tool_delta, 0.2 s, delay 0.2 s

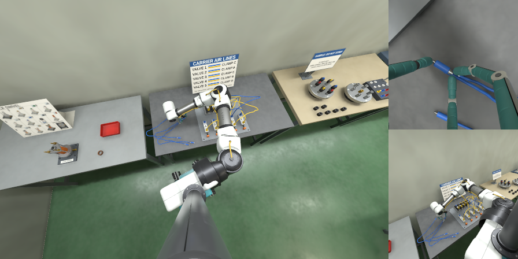R -117 1089 515, 21 97 14, -79 25 -56, 29, tips 0 -47 200, 8 2 199, -8 2 199. Base. Head -28 69. Camera 1140, 0 93 36, 100 0 0

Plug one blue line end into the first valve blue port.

R438498516499494481485t500500500i495499499m505499498
